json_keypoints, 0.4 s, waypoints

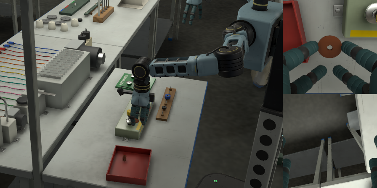R 426 -204 285, 0 0 -100, 0 100 0, 112, tips 19 -66 131, 19 66 131, -19 66 131, -19 -66 131. L 299 576 114, 0 -1 -100, 27 -96 1, 27, tips 18 22 131, 19 -22 131, -19 -12 128, -19 12 129. Base. Camera -331 1830 981, 40 -79 -47, -88 -48 6
{"right": {"points": [425.7, -204.0, 404.7, 425.5, -269.8, 284.7, 425.5, -138.1, 284.7], "thumb": [18.6, -65.8, 131.2], "index": [18.6, 65.7, 131.2], "middle": [-18.6, 65.7, 131.2], "ring": [-18.6, -65.7, 131.2]}, "left": {"points": [298.6, 577.6, 234.1, 305.3, 553.4, 114.4, 292.6, 599.0, 113.9], "thumb": [18.4, 21.6, 130.9], "index": [18.6, -21.9, 130.7], "middle": [-18.6, -11.9, 128.1], "ring": [-18.6, 12.0, 128.5]}, "base": [0.0, 0.0, 0.000]}

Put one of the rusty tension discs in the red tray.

{"right": {"points": [425.8, -203.9, 404.6, 425.7, -269.7, 284.6, 425.7, -138.0, 284.7]}, "left": {"points": [247.5, 700.6, 189.5, 252.0, 684.8, 69.6, 243.3, 716.2, 69.5], "thumb": [18.4, 15.4, 129.0], "index": [18.6, -13.0, 128.4], "middle": [-18.6, -12.5, 127.7], "ring": [-18.6, 11.1, 127.8]}, "base": [-0.1, -0.1, 0.000]}
